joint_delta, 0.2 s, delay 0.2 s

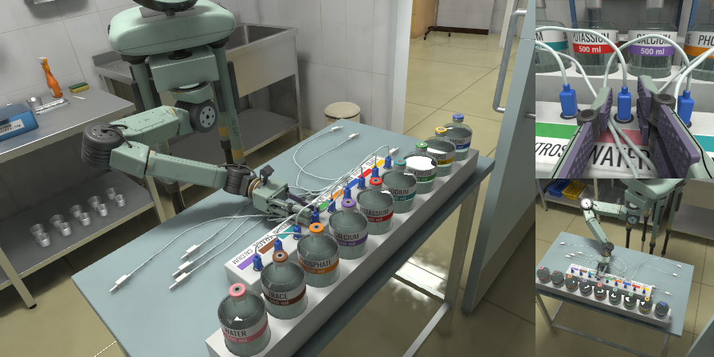R joints 55 103 -114 137 -26 -54 -60, 749 171 80, 86 52 -3, 52 -86 1, 26. Torso joints 584. Base. Camera 1464 -99 666, -82 21 -53, 31 94 -12

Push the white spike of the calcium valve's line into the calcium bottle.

R529548563558628489522500 B500500500
